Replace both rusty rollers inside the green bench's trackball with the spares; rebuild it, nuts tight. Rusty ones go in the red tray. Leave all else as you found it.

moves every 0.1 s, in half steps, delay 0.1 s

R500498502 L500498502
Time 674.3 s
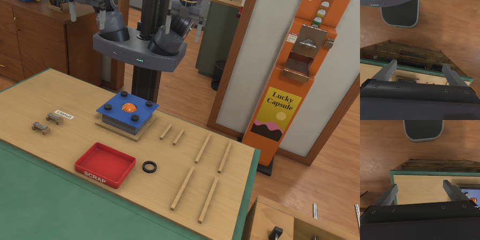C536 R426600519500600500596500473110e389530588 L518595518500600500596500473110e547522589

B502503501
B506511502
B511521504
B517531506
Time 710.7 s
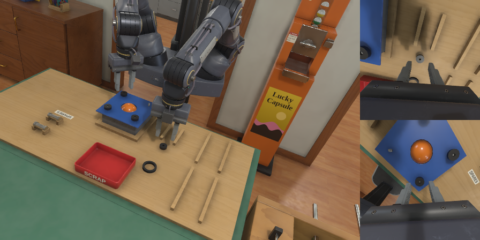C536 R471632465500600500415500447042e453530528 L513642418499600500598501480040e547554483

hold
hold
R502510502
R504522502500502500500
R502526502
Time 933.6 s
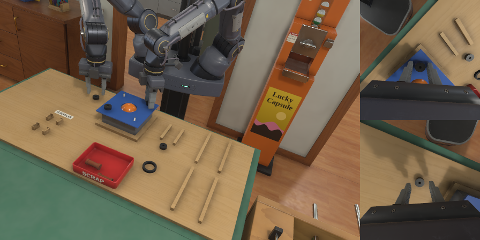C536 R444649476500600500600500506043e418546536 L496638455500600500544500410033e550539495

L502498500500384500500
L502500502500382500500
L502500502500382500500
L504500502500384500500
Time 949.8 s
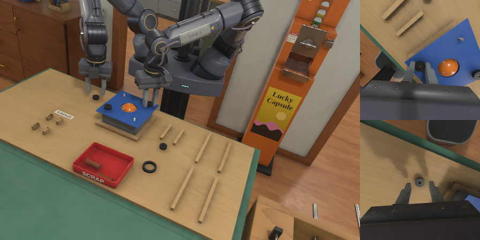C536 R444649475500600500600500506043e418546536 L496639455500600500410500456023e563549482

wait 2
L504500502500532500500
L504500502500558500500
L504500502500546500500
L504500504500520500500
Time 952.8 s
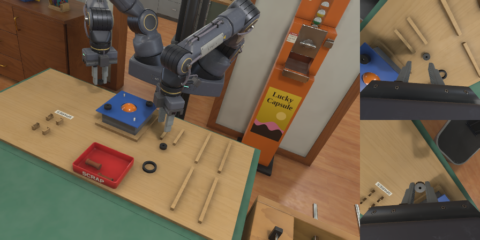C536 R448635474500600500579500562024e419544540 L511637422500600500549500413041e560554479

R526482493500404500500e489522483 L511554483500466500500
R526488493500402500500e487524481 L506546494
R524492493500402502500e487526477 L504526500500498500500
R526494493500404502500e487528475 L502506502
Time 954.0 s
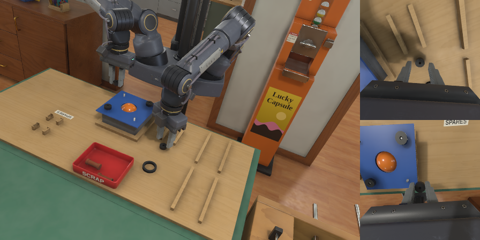C536 R464631468500600500403500525024e413560526 L513648418500600500567500426041e558560475

R526502493500404500500e502532470
R524502493500408500500e501530472
R518504495500430500500e503524478
R514504499500454500500e503518484
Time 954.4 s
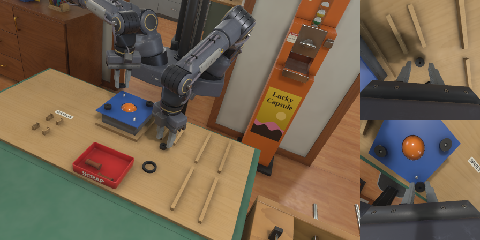C536 R470632466500600500410500457024e412567520 L513648418500600500567500426041e558560475

R508502500500476500500
R502500502
hold
hold
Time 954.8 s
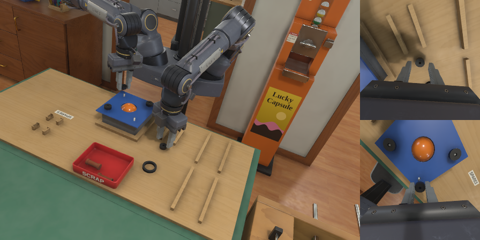C536 R471633466500600500418500443024e413570518 L513648418500600500567500426041e558560475

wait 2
R506504498
R510510495
R510514495
R508512496
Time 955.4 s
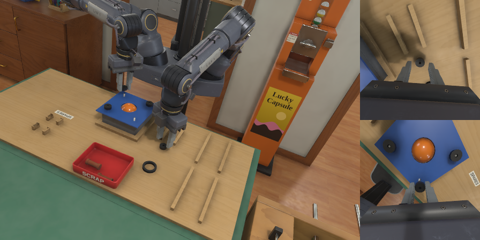C536 R471634465500600500417500444024e413570517 L513648418500600500567500426041e558560475

R504512500
R502510502
R502510502
R502510502
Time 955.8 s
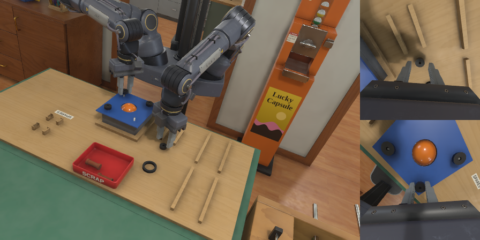C536 R472637465500600500417500444024e413572516 L513648418500600500567500426041e558560475

R502506502
hold
hold
R502500502500548500500
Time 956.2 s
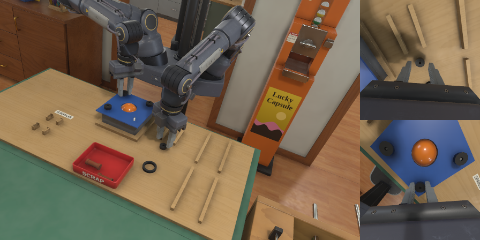C536 R472638465500600500417500444024e413572516 L513648418500600500567500426041e558560475

R502500502498598500500e508482502
R502500502498616500500
R502500502500614500500
R504500502500614500500e512474503
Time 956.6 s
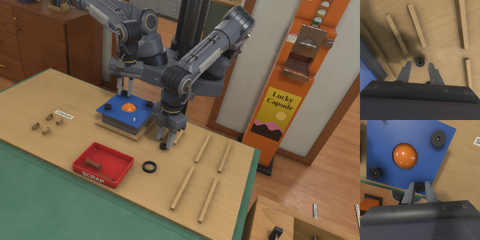C536 R472638465500600500400500509024e415568517 L513648418500600500567500426041e558560475

R504500502500618500500
R504500502500616500500e514476503
R504500502500616500500
R504500500500616498500
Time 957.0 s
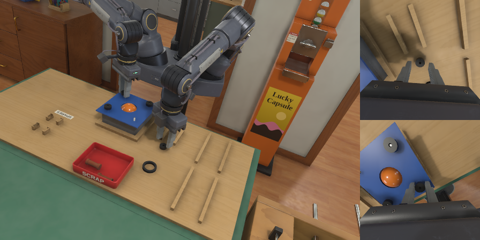C536 R472638465500600500444500583024e417562518 L513648418501600500567500426041e558560475

R506500500500616498500e518474503
R506500500500618500500
R504500500498616500500e518476503
R504500500498614500500
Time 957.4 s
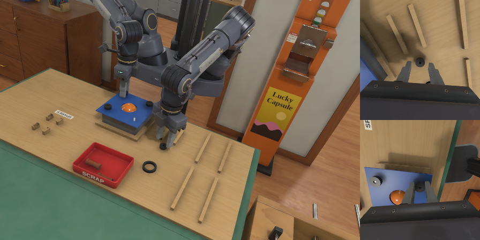C536 R472638465500600500529500596023e422555520 L513648418500600500567500426041e558560475

R504500500500616500500
R504500498500616500500e522478501
R504500498498618500500
R504500498498618500500
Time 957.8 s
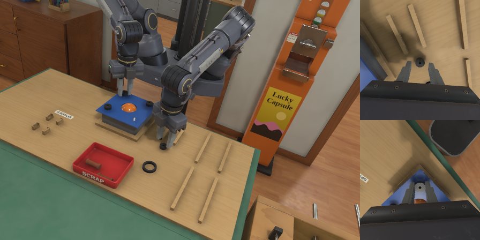C536 R472638465500600500592500538023e426549521 L513648418501600500567500426041e558560475

R504500498498616500500e522480501
R504500498498618500500
R504500498498616500500
R502500498498616500500
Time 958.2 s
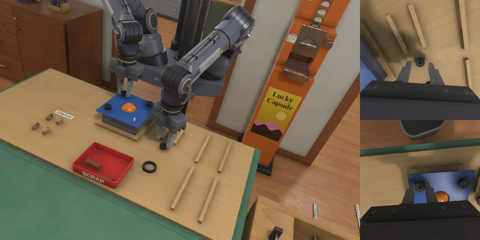C536 R472638465500600500588500452023e432544522 L513648418500600500567500426041e558560475

R502500500498616500500e522484501
R502500500498616500500
R502500500498614500500
R502500500500614500500
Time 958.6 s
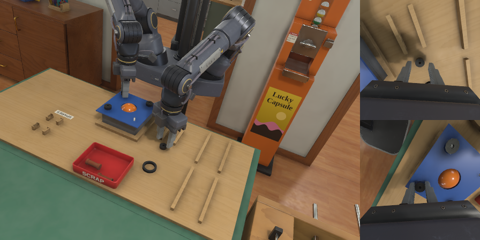C536 R472638465500600500520500402023e437539523 L513648418500600500567500426041e558560475

R502500500500618500500e524488499
R502500500498618500500
R502500500500608500510
R502500500500566500500
